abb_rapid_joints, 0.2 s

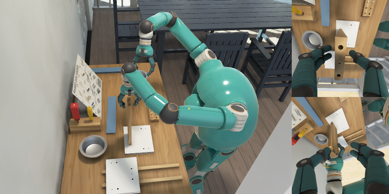R joints 129 70 -83 99 -50 81 83, 428 -105 466, 9 36 -93, -91 41 7, 50, tips 0 -34 145, 12 33 146, -12 33 146. L joints 110 31 -69 69 -80 100 -117, 511 -1 328, 0 -1 -100, -100 0 0, 44, tips 0 31 145, 12 -30 147, -12 -30 147. Torso joints 473. Base. Camera 568 958 1283, -11 -72 -68, -99 12 4
T_ROB_R: MoveAbsJ [128.9,70.4,-83.1,98.9,-50.2,81.1,83.4], vmax, fine, tool0;
T_ROB_R: g_MoveTo 50.5;
T_ROB_R: Set_thumb [0.0,-34.4,145.1];
T_ROB_R: Set_index [11.5,33.4,146.4];
T_ROB_R: Set_middle [-11.5,33.0,146.5];
T_ROB_L: MoveAbsJ [110.4,31.2,-69.4,69.1,-79.7,99.8,-116.9], vmax, fine, tool0;
T_ROB_L: g_MoveTo 43.8;
T_ROB_L: Set_thumb [0.0,31.1,145.1];
T_ROB_L: Set_index [11.5,-29.8,146.7];
T_ROB_L: Set_middle [-11.5,-29.9,146.5];
Set_torso [473.4];
Set_base [0.0,0.0,0.0];

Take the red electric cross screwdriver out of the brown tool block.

T_ROB_R: MoveAbsJ [129.0,70.4,-83.1,98.9,-50.2,81.1,83.5], vmax, fine, tool0;
T_ROB_R: g_MoveTo 50.3;
T_ROB_R: Set_thumb [0.0,-34.2,145.0];
T_ROB_R: Set_index [11.5,33.0,146.5];
T_ROB_R: Set_middle [-11.5,33.3,146.5];
T_ROB_L: MoveAbsJ [111.2,31.2,-69.2,68.4,-79.4,100.5,-117.1], vmax, fine, tool0;
T_ROB_L: g_MoveTo 44.1;
T_ROB_L: Set_thumb [0.0,31.2,145.0];
T_ROB_L: Set_index [11.5,-29.8,146.9];
T_ROB_L: Set_middle [-11.5,-30.2,146.5];
